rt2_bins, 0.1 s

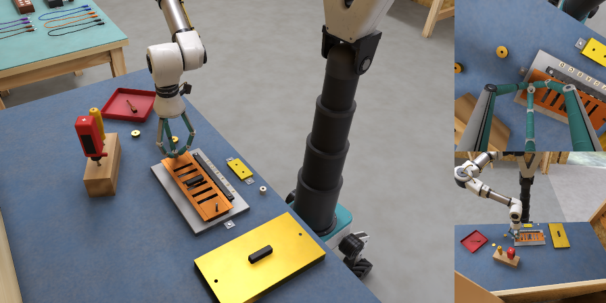R 491 -173 53, 0 1 -100, 16 99 1, 12, tips 0 -10 199, 11 7 199, -13 7 199. Base. Camera 884 592 808, -45 -59 -67, -79 61 0

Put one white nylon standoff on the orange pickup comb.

0 128 128 127 128 128 128 255 128 128 128 128 128 128 128 128 128 128 128 128
